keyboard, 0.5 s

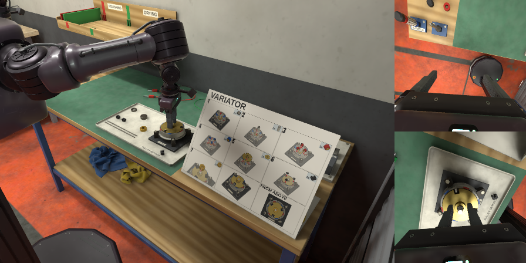R -98 580 927, -1 100 -1, -26 -1 -96, 33. L -793 380 1194, 0 100 0, 86 0 -52, 110. Base. Camera 661, 0 56 83, 100 0 0

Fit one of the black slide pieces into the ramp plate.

R> a8 r33 s30 q5 x11
